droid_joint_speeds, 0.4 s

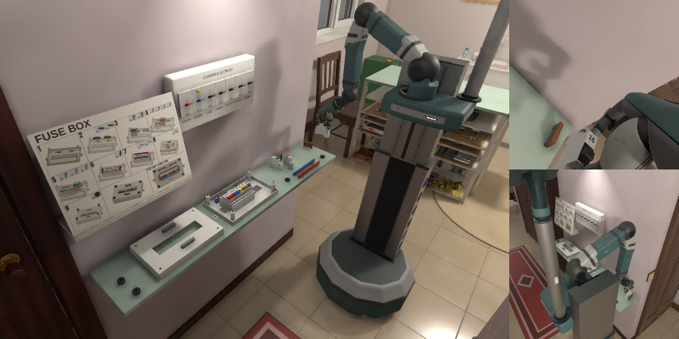R joints 99 56 129 -44 -9, 7 -421 166, -10 -2 -100, -3 -100 2, 24, tips 15 18 124, 16 72 125, 6 43 69. Torso joints 888. Base. Camera 1464 347 936, -63 -54 -56, -66 75 3

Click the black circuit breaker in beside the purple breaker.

[0.00, -0.02, 0.01, 0.01, 0.00, 0.90, 0.000, 0.000, 0.000, 0.000, 0.000, 0.000, 0.000, 0.000, -0.011, 0.001, 0.000, 0.000, 0.000]
